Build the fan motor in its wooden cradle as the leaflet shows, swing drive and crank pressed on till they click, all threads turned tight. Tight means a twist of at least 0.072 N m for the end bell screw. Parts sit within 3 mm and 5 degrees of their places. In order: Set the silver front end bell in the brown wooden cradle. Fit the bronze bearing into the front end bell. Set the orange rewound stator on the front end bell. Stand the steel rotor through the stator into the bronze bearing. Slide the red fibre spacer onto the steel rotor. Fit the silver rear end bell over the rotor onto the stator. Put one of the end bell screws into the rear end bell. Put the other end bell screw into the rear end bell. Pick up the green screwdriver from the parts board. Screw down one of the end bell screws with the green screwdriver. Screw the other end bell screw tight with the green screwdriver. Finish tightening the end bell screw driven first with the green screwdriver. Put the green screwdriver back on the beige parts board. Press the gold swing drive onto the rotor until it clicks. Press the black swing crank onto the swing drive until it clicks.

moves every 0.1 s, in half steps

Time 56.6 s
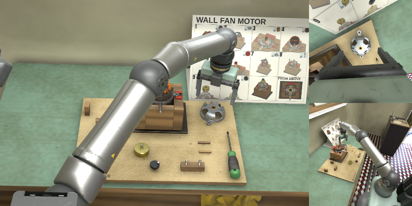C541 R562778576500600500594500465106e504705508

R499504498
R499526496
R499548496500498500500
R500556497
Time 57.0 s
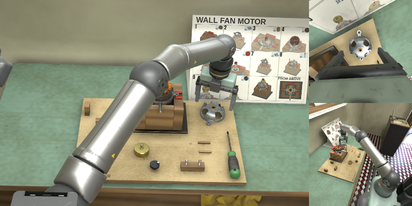C541 R562785576500600500594500466106e504706509

R499550498
R500538500
R500530500
R500518500
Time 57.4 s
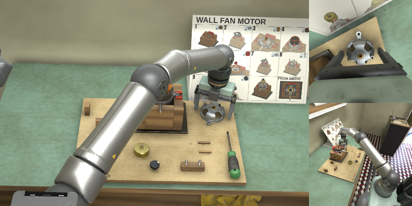C541 R562793576500600500594500466106e505709510

R500506500
R500500500
R500500500500500500460
R500500500500500500460
R500500500500500500460
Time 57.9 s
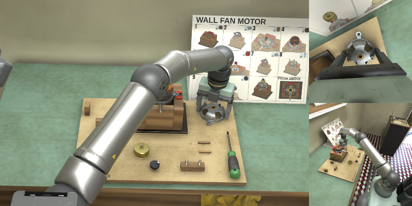C541 R562793576500600500594500466086e505709510

R500500500500500500490
R500500500500500500490
R500500500500500500490
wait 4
R500476500500502500500
R494450500500506500500
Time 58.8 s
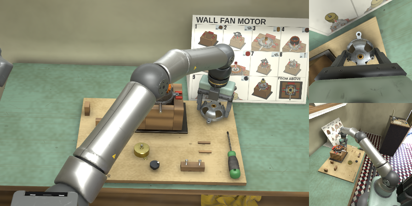C541 R562792576500600500594500466086e505709510

R479432497500516500500
R465428496500526500500
R456426495500532500500
R455428493498534501500
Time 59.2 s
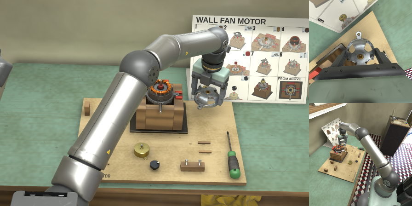C541 R554774575500600500584500446086e498697507

R455432493498534501500e454454492
R454438495500534500500
R454446495500534500500
R455452493498534501500
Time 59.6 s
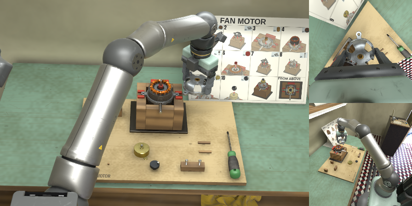C541 R545762573500600500570500428086e488687505

R456458495498534501500
R456462495500534500500
R455464493500534500500
R455468493500534500500
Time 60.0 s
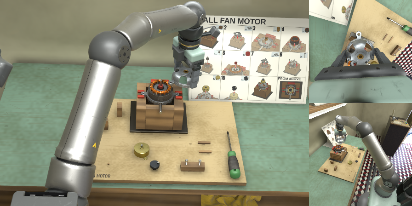C541 R535753572500600500548501412086e480680502

R456474495500534500500
R456480495500534500500
R454488495498532501500
R454492495498532501500
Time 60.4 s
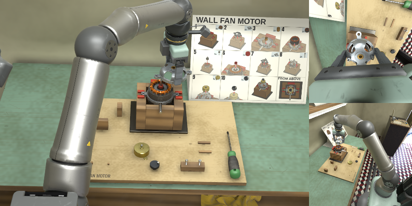C541 R524749571499600500521500402086e473675499

R456498495500534500500
R458504494500532500500
R472512495500520500500
R487518497500510500500
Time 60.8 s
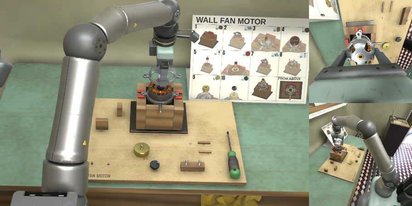C541 R517750570500600500502500400086e467672497

R496518498
R498514501
hold
hold
